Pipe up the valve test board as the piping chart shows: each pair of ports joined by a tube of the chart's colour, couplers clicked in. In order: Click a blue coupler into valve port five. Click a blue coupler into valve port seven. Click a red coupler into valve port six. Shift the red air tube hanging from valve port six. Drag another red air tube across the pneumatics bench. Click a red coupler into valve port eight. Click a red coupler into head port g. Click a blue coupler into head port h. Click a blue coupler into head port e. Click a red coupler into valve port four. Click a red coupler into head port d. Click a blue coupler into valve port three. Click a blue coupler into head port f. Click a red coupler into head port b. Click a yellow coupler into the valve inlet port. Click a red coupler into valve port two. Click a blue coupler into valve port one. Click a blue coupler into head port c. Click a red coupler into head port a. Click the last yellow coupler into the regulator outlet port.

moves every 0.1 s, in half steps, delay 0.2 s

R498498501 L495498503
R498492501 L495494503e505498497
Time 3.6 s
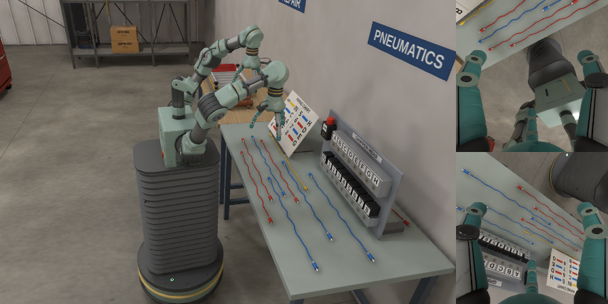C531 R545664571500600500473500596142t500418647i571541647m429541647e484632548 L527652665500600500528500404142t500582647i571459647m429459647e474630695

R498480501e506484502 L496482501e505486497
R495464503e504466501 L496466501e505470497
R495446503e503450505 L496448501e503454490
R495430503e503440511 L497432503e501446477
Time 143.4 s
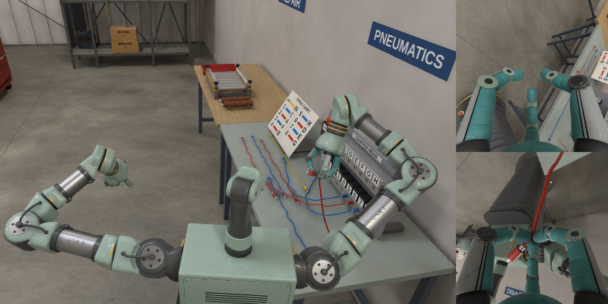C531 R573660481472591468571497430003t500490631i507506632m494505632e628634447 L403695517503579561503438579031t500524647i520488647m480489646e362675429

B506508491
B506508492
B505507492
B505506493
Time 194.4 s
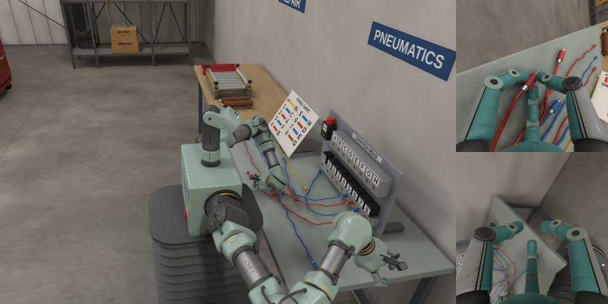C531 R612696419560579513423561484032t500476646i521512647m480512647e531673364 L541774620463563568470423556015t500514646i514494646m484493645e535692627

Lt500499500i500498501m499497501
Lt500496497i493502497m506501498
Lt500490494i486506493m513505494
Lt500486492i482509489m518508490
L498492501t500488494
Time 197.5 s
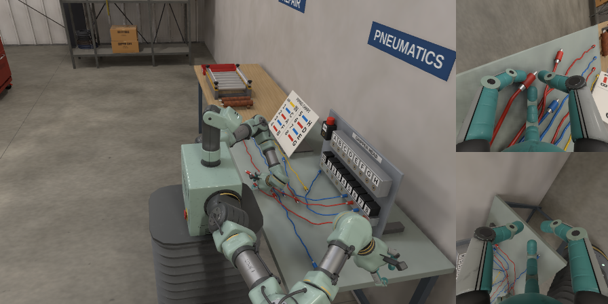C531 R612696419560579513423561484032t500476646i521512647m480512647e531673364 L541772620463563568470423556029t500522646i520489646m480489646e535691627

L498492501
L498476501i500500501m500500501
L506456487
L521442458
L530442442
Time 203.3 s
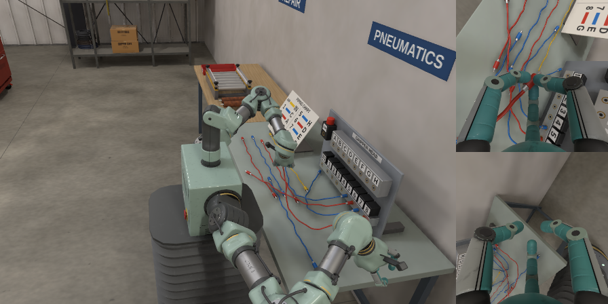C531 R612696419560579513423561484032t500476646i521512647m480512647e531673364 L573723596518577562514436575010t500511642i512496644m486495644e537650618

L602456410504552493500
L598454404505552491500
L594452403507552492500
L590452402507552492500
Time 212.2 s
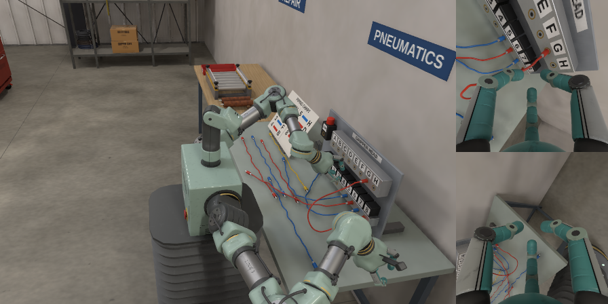C531 R612697422560579514423561484032t500476646i521512647m480512647e530673369 L615701551576561523558421517031t500524646i520488647m480488646e548642603

B501560501
B502558502
B502551501
B501539501
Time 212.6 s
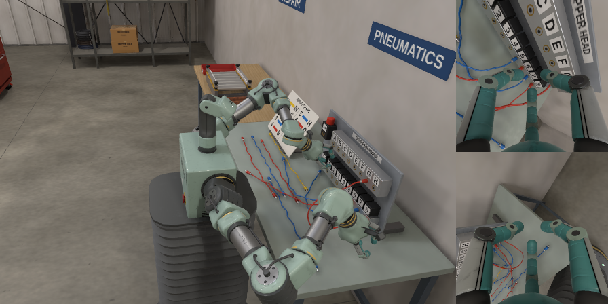C531 R606695452560579513423561482032t500476646i521512647m480512647e526672392 L609702581576561523558421519031t500524646i520488647m480488646e543642627

L500496485502500501500 B500523500
hold
hold
hold
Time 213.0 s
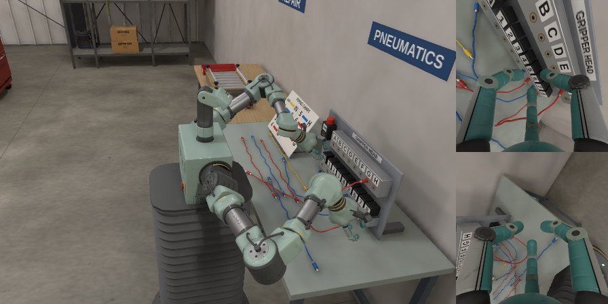C531 R605695460560579513423561483032t500476646i521512647m480512647e524673403 L607702589576561523558421518031t500524646i520488647m480488646e541642636

hold
hold
hold
hold
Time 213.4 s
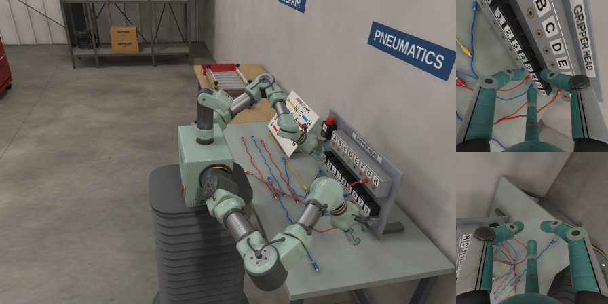C531 R605696458560579514423561483032t500476646i521512647m480512647e524673403 L608701587576561523558421518031t500524646i520488647m480488646e541642636

hold
hold
hold
hold
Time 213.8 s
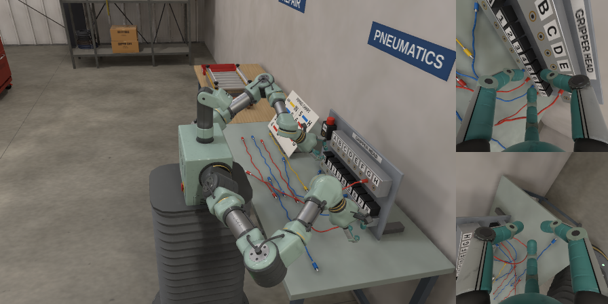C531 R605696458560579513423561483032t500476646i521512647m480512647e524673403 L608701587576561523558421518031t500524646i520488647m480488646e541642636

hold
hold
L492514520
L487532538500498500500
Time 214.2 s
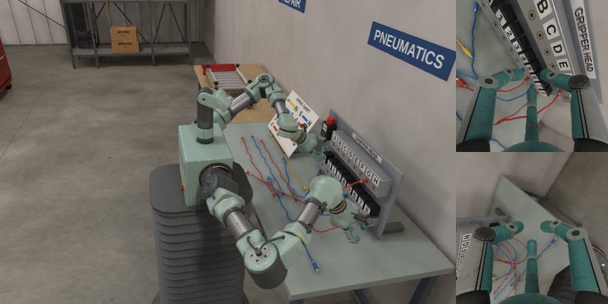C531 R605696458560579513423561483032t500476646i521512647m480512647e524673403 L608701587576561523558421518031t500524646i520488647m480488646e541642637

L493550557497486503500
L503560568492472506500
L512562572489460509500
L513564575488454511500
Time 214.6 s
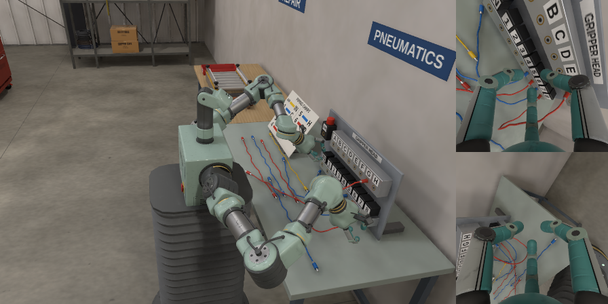C531 R605696458560579513423561483032t500476646i521512647m480512647e524673403 L607708594574562527558422522031t500524646i520488647m480488646e541646641

L509562574489450509500
L505560575491450510500
L500562575491450508500
L495562578493450508500
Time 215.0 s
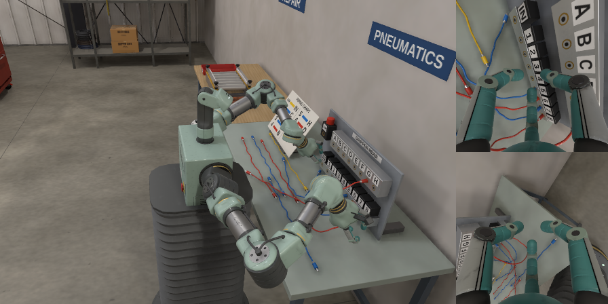C531 R605696458560579513423561483032t500476646i521512647m480512647e524673403 L609719607559569541553428544031t500524646i520488647m480488646e543653642

L491562579494448507500
L485562577496448505500
L481560576499448504500
L476562574501448504500
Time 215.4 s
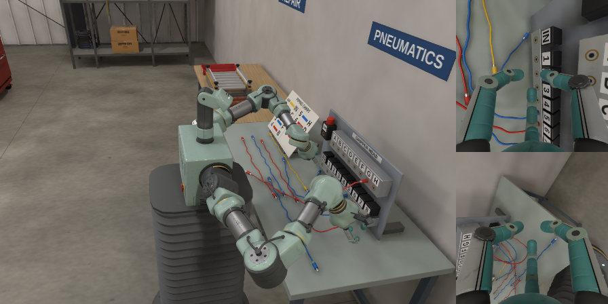C531 R605696458560579513423561483032t500476646i521512647m480512647e524673403 L608728618545572552543431558031t500524646i520488647m480488646e545660643

L472562573501448504500
L468564570503448503500
L463566566505448504500
L462566564508448502500
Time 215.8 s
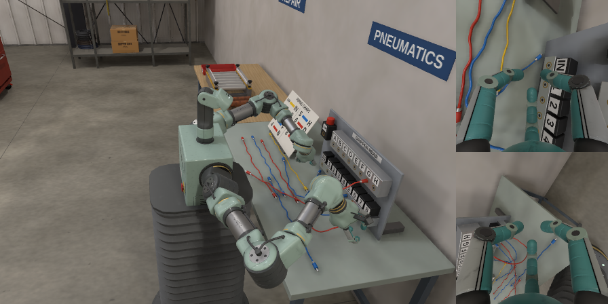C531 R605696458560579513423561483032t500476646i521512647m480512647e524673403 L604739630527573563527432568031t500524646i520488647m480488646e546666643

L457566558508448502500
L455566558510448501500
L452562556513450500500
L451558558515452500500
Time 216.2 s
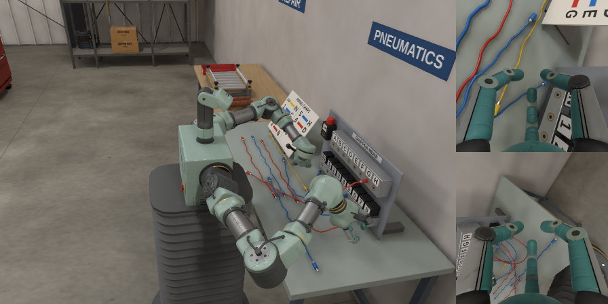C531 R605696458560579513423561483032t500476646i521512647m480512647e524673403 L596751641505570571506428570031t500524646i520488647m480488646e548674642

L454552557513458500500
L460546557511466499500
L470540551
L478532544504490499500
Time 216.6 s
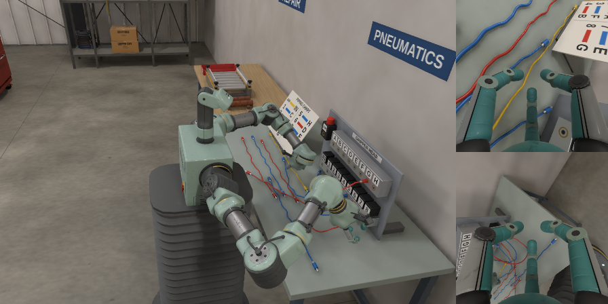C531 R605696458560579513423561483032t500476646i521512647m480512647e524673403 L590758649489565575492424565031t500524646i520488647m480488646e549682641

L489520528
L493510515
hold
hold
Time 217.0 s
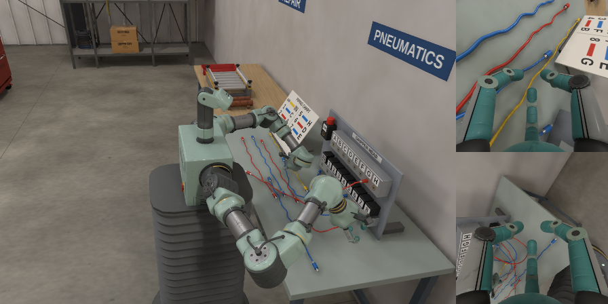C531 R605696458560579513423561483032t500476646i521512647m480512647e524673403 L588763654486564576489423563031t500524646i520488647m480488646e548685643

L498498501
hold
L496502507t500499500
L495510517
L491518529
L488524538
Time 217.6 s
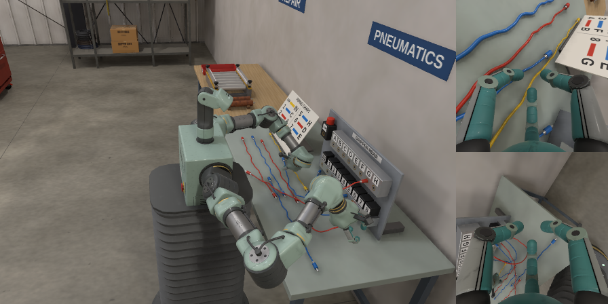C531 R605696458560579513423561483032t500476646i521512647m480512647e524673403 L587763655486564576489423563031t500523646i520488647m480488646e547686644

L488528540
L488532538
L491534531
L493532523
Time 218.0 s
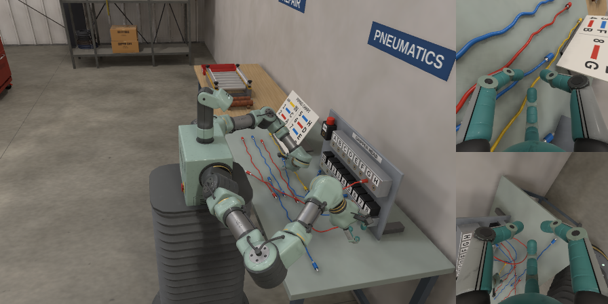C531 R605696458560579513423561483032t500476646i521512647m480512647e524673403 L586767660486564576489423563030t500523646i520488647m480488646e545689647

L492524519
L491512524
L487504536501498498500
L484500547
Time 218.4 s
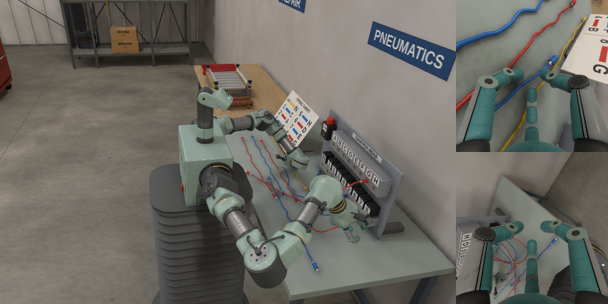C531 R605696458560579513423561483032t500476646i521512647m480512647e524673403 L585772664486564576489423563030t500523646i520489647m480488646e544692648

L481500555500496500500
L480502559
L481502555
L484500547m500501500
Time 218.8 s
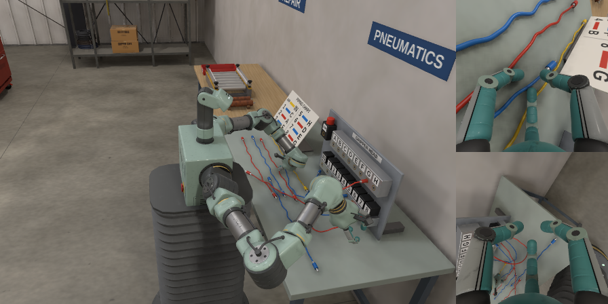C531 R605696458560579514423561483032t500476646i521512647m480512647e524673403 L584772670485564576488423563030t500523646i520489646m480488646e541692652

L488500534
hold
hold
hold
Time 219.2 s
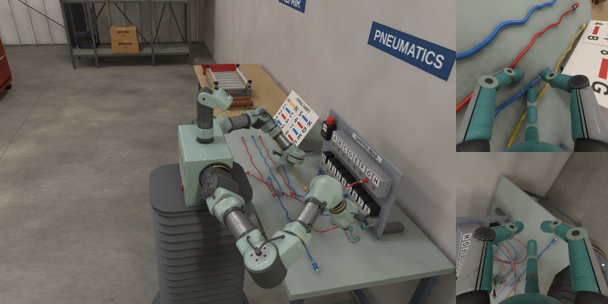C531 R605696458560579513423561483032t500476646i521512647m480512647e524673403 L582772677484564575488423563030t500523646i520489646m480489646e538692655

hold
L492500512501506498500
L488500519502512499500
L487500529502518499500i500498501
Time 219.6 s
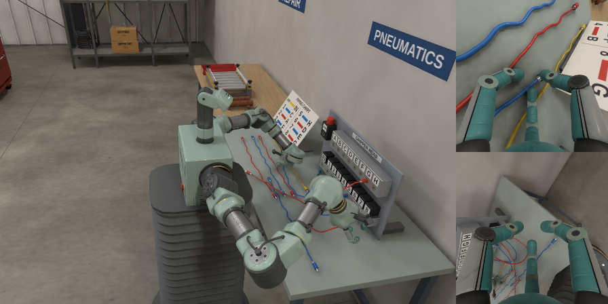C531 R605696458560579514423561483032t500476646i521512647m480512647e524673403 L581772677485564575488423563030t500523646i520489646m480489646e538692655

L490502534502522499500
L495502536501522498500
L499502537501522498500
L502500534500520500500
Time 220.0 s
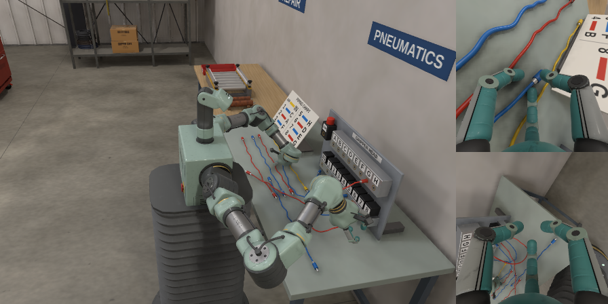C531 R605696458560579514423561483032t500476646i521512647m480512647e524673403 L581772682494564577495423563030t500523646i520489647m480489646e534691659

L503500530500518500500i501497500
hold
hold
hold
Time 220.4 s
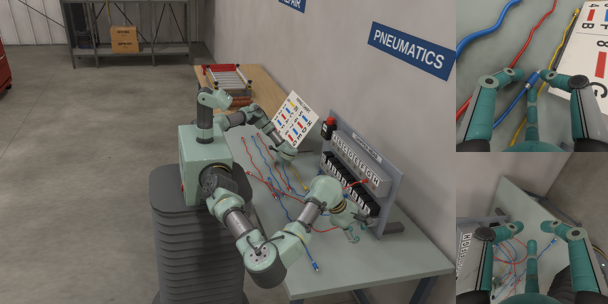C531 R605696458560579513423561483032t500476646i521512647m480512647e524673403 L582772686500564577500423564030t500523646i520489647m480489646e531691663

hold
hold
hold
L502498509502492499500i499498500
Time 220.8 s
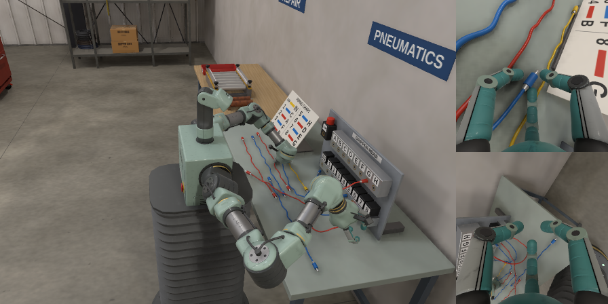C531 R605696458560579513423561483032t500476646i521512647m480512647e524673403 L582772686501564577501423564031t500523646i521488647m480489646e531691663

L505496512502482499500
L507498512501478498500
L508500509501480498500i499500500
L505504506501486498500t500497499i495503498m505502498
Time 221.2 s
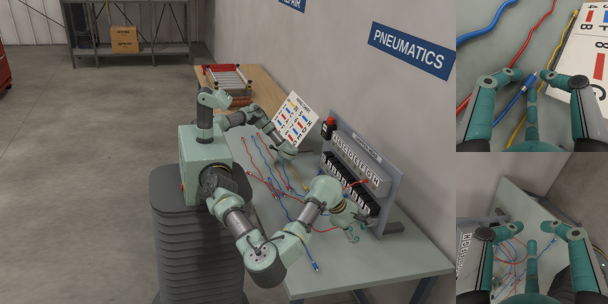C531 R605696458560579513423561483032t500476646i521512647m480512647e524673403 L582772687495563577496423563031t500523646i521488647m480489646e532691661

L501508502t500497500i497502500m502501500
L499510504t500499500i499500500m500499500
L497512503t500496499i493502498m505503498
Lt500498500i497499500m501500501
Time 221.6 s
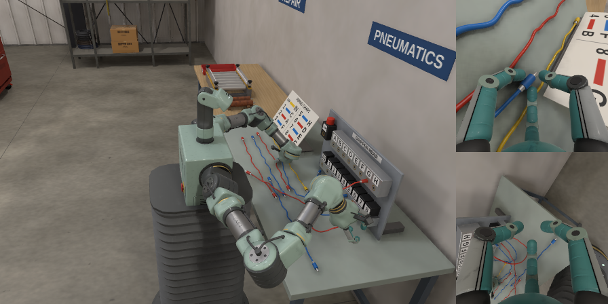C531 R605696458560579514423561483032t500476646i521512647m480512647e524673403 L583773687491563577492423563025t500521646i520492646m482490646e534693659

L496510505t500498499i495499499m502500500
Lt500494498i490501497m508503497
Lt500497501i496497501m503500501
Li497497502
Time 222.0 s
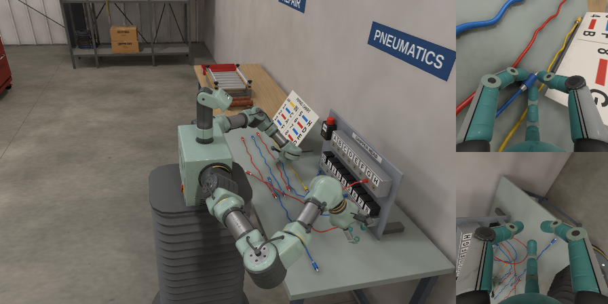C531 R605696458560579514423561483032t500476646i521512647m480512647e524673403 L583773687491563577492423563017t500517645i516495645m485494645e534694659

Lt500499502i502493502m496496502
Lt500496501
Lt500495500
Lt500494500m498497501
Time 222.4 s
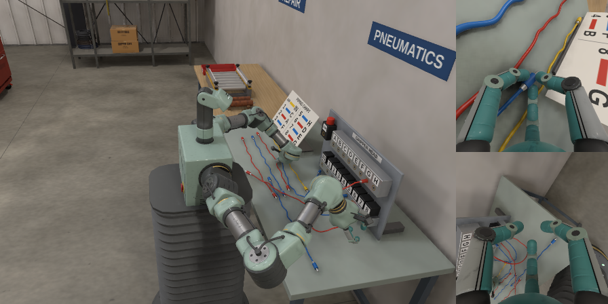C531 R605696458560579513423561483032t500476646i521512647m480512647e524673403 L583773687491563577492423563015t500513647i516496645m485493646e534694659

Lt500496498i496497500m504501499
Lt500494496i493500498m507503497
L497504503i492500498
L497496503
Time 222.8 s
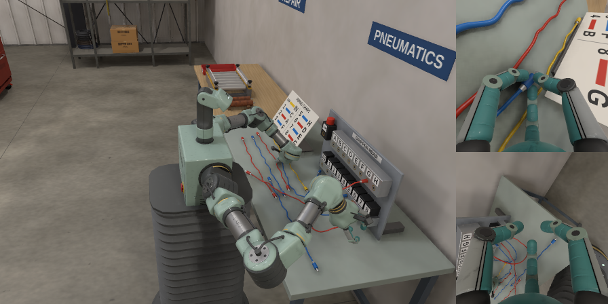C531 R605696458560579514423561483032t500476646i521512647m480512647e524673403 L583773688491563577492423563011t500510646i515496645m487493645e534694659

L497486503t500495498m506503498
L497472503t500494498i492500497m507503497
L498458501t500495498i491501497m508504497
L498450501t500496498i491503496m508504496
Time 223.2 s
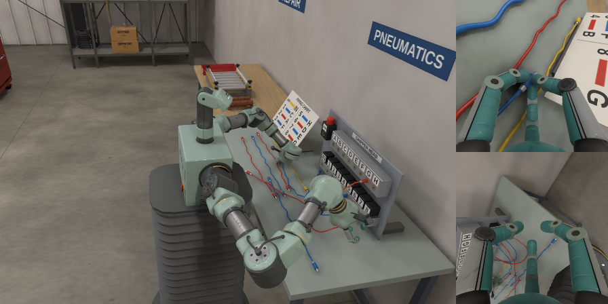C531 R606696458560579513423561483032t500476646i521512647m480512647e524673403 L583772688491563577492422563004t500505644i512495644m488494645e534693659

L496448499t500497498i491503496m509504496
L496462499t500495498i492504496m508504496
Lt500501503i501499503m499499503
Li501499503m499500503
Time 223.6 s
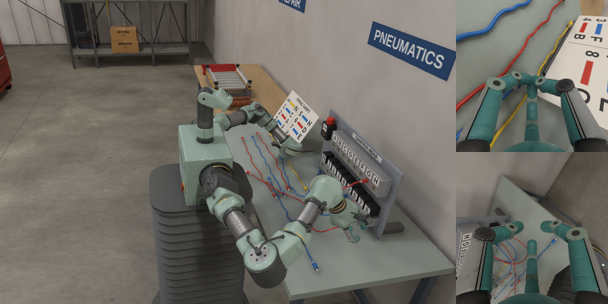C531 R605696458560579513423561483032t500476646i521512647m480512647e524673403 L583765688491563577492422563000t500504643i509495644m492495644e533687661

Lt500500502i499500502m501501502
L498498499t500503501i499500500m501500500
L499494475500506500500t500512500i505497500m495496500
L499488441498516501500t500507500i501499500m499499500
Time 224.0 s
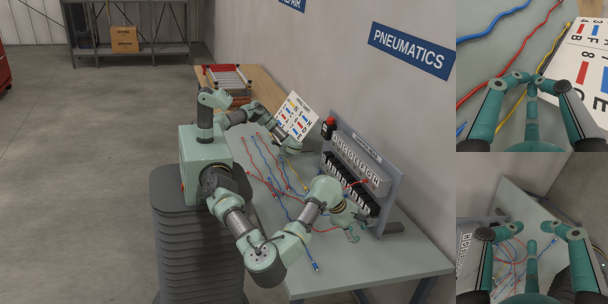C531 R605696458560579513423561483032t500476646i521512647m480512647e524673403 L583764688491563577492422563003t500506647i510495647m490495647e533687661

L499486433498518501500t500509500i505497500m495497500
L498490451t500510500i508495500m492495500
hold
L497498495m494497500
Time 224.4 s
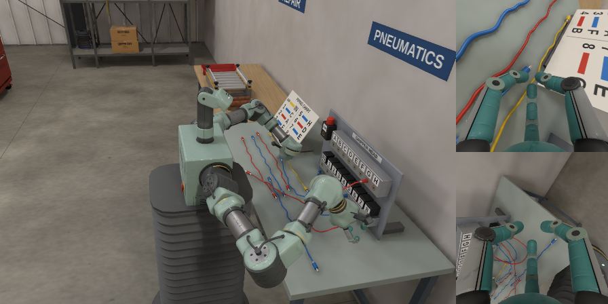C531 R605696458560579513423561483032t500476646i521512647m480512647e524673403 L583763679497564577497423564019t500518647i515491647m485491647e534684660

Lt500502500
L498498501
hold
hold
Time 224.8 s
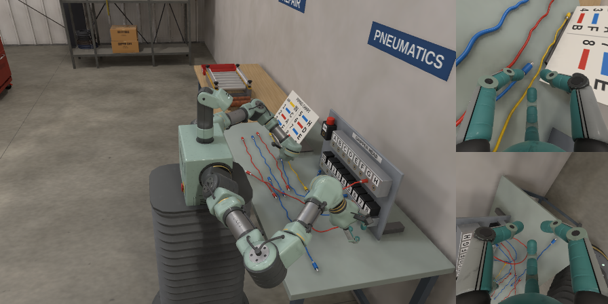C531 R605696458560579513423561483032t500476646i521512647m480512647e524673403 L583763679497564577498423564031t500524647i520488647m479488647e534684660

L499504510498494499500t500499499i499501499m502501499
L499510523496488499500t500495498i494504497m506504497
L498518535492482498500t500498500i498501500m502501500
L498522541492478500500t500497499i495502498m505503498
L498524541492478500500t500492497i490506496m510506496
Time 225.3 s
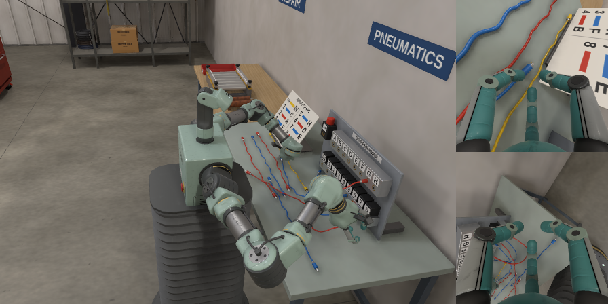C531 R605696458560579513423561483032t500476646i521512647m480512647e524673403 L584765682492566575493424565024t500521646i517490645m483490646e534686660

L497528537492482500500t500501501i502499501m498499501
L496526526494488498500
L497524518
L497520510
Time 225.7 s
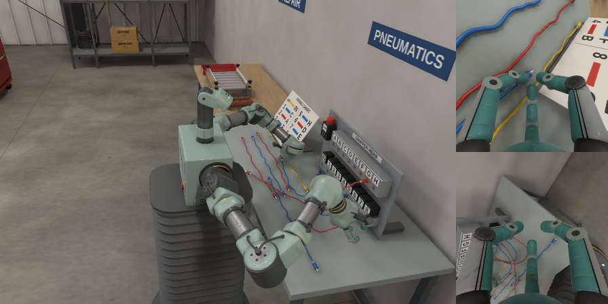C531 R605696458560579513423561483032t500476646i521512647m480512647e524673403 L583769687486568572487427567021t500520646i516491645m484491645e534690660

L497518503i501500501m500500501
L498514501
L498512499t500498500i498501500m502501500
L498510501t500496499i495503498m505503498
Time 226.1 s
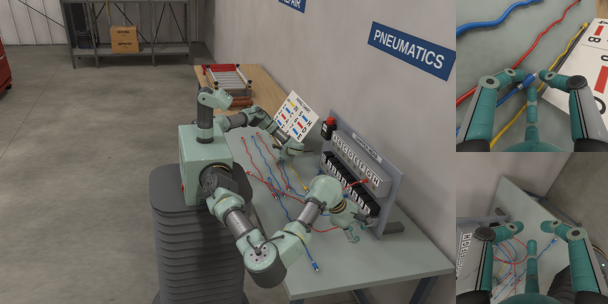C531 R605696458560579513423561483032t500476646i521512647m480512647e524673403 L583772688485569571486427567026t500521647i519490647m482490647e534693659

L498510501t500498500i498501500m501501500
Lt500497499i494502498m506502498
Lt500500501i499498501m500498501
Li499496501
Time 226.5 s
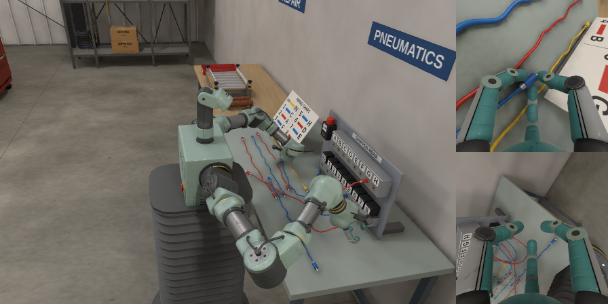C531 R605696458560579514423561483032t500476646i521512647m480512647e524673403 L583773687485569571486427567020t500518646i517494646m484493646e534694659

Lt500497500i496498501
Lt500494500i495499501m499498501
Li494500500
Lt500495500i493501499
